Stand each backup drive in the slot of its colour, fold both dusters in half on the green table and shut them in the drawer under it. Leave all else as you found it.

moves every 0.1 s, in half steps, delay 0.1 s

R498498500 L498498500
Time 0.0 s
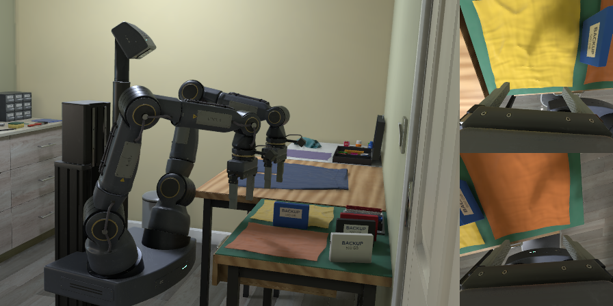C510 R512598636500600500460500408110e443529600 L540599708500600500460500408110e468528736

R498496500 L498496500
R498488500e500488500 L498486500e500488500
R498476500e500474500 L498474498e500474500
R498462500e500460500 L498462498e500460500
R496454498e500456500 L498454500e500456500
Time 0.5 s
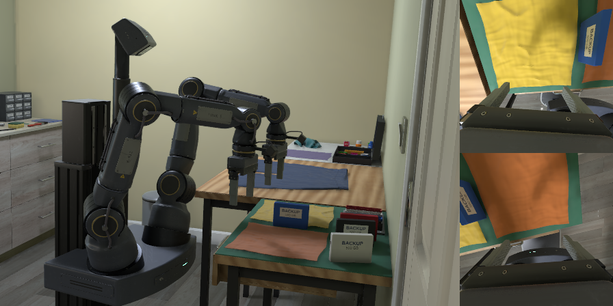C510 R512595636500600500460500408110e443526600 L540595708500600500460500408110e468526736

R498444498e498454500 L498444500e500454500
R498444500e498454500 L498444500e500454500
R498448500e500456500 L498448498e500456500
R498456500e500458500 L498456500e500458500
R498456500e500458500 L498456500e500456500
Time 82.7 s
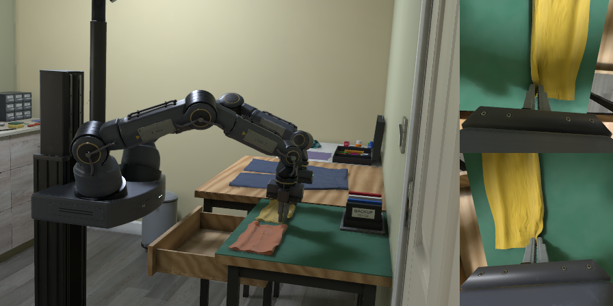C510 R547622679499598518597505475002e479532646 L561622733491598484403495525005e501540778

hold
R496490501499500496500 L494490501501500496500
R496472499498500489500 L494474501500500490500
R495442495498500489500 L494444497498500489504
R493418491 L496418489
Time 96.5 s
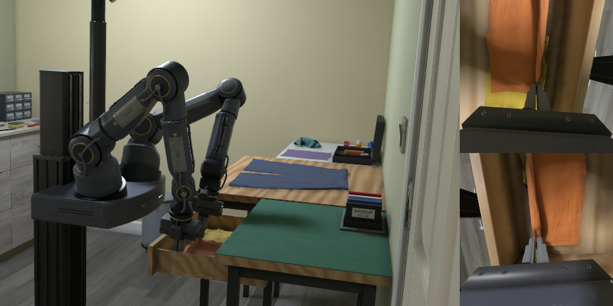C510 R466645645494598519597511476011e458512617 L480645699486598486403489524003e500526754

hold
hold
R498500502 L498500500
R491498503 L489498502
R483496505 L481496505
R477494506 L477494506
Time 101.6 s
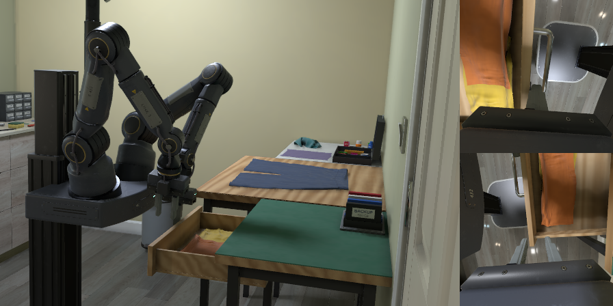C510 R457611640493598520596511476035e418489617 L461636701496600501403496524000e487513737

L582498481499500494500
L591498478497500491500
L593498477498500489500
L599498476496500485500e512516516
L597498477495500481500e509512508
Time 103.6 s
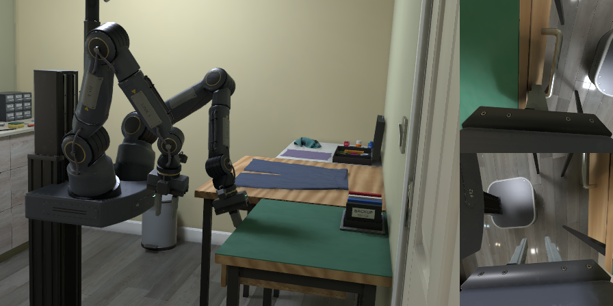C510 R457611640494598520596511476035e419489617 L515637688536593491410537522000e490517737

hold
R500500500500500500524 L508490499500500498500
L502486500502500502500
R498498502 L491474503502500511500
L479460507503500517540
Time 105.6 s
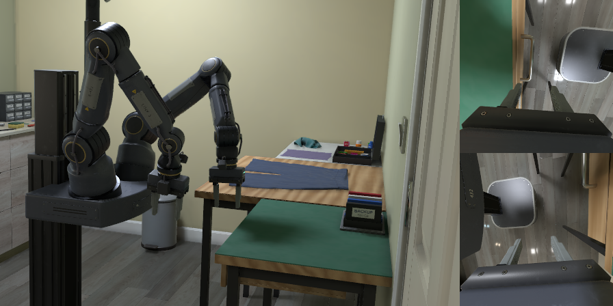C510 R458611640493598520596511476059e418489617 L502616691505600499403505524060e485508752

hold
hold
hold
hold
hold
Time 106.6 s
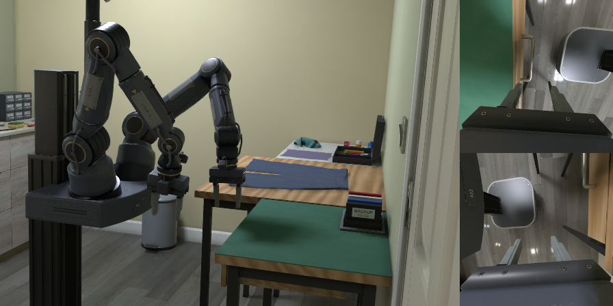C510 R458611640493598520596511476059e418489617 L502616691505600499403505524060e485508752

done
